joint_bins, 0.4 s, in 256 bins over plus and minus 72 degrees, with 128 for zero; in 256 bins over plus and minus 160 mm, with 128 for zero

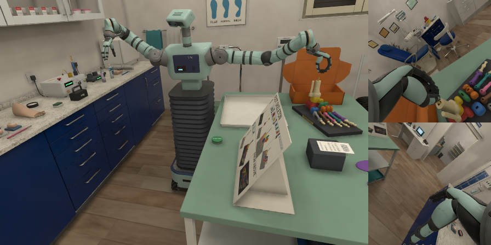R joints 49 129 -20 111 141 -78 42, 391 -400 396, 0 0 -100, 100 0 0, 81, tips 13 -10 103, 18 89 104, 3 90 105. L joints 10 83 37 63 69 -125 102, 277 812 268, 2 7 -100, 26 -96 -6, 22, tips 13 -22 104, 19 -55 105, 3 -58 105. Torso joints 246. Base. Camera 1639 436 600, -86 -27 -44, -27 96 -8

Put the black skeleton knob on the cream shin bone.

128 128 128 128 128 128 128 255 128 128 128 128 128 128 128 128 128 123 128 136 126 134 119 131 23 128 129 128 128 127 128 128 128 128 129 128 128 128
